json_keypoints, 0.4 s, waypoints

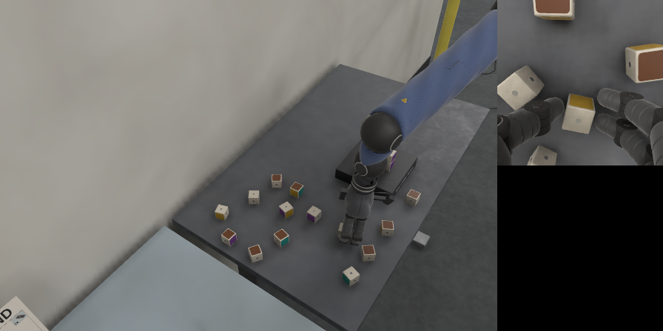R 635 -69 32, 9 6 -99, -63 78 0, 35, tips 0 -29 176, 15 28 178, -15 28 178. Base. Camera 199 557 1013, 59 -41 -70, -64 -77 -8
{"arm": {"points": [625.1, -76.5, 151.8, 652.7, -90.3, 32.6, 618.2, -47.3, 32.3], "thumb": [0.0, -29.3, 176.2], "index": [15.2, 28.3, 177.6], "middle": [-15.2, 28.3, 177.6]}, "base": [0.0, 0.0, 0.000]}

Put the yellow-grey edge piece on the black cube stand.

{"arm": {"points": [626.4, -76.0, 149.2, 648.8, -84.9, 29.8, 622.6, -52.4, 29.7], "thumb": [0.0, -21.8, 176.5], "index": [15.2, 20.8, 177.9], "middle": [-15.2, 20.8, 177.9]}, "base": [0.2, 0.0, 0.001]}
